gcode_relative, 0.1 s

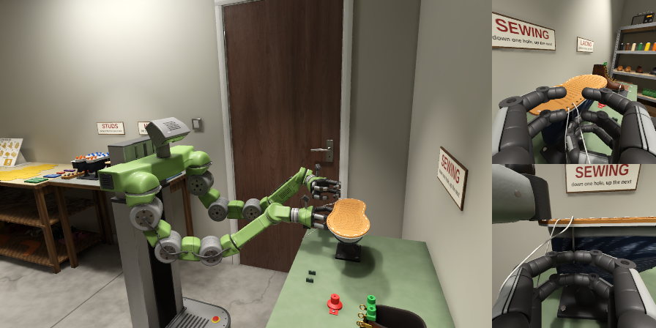R 763 100 930, 100 9 0, 9 -100 0, 0, tips 18 -6 131, 18 7 131, -18 6 131, -18 -6 131. L 738 123 1024, 62 -78 0, -78 -62 0, 19, tips 18 17 130, 18 -18 131, -18 -18 130, -18 18 130. Base. Camera 890 -1037 1444, -40 89 -24, 92 40 -5

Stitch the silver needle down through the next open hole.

T1 G91 G1 X-3.7 Y-4.0 Z-9.8 A-0.6 B0.0 C0.0 S0.0
T2 G91 G1 X-13.8 Y15.3 Z0.3 A0.0 B0.0 C0.0 S10.9
T2 M100 (thumb) 0.0 -3.0 0.1
T2 M100 (index) 0.0 2.5 -1.0
T2 M100 (middle) 0.0 2.5 -1.0
T2 M100 (ring) 0.0 -3.5 -1.0
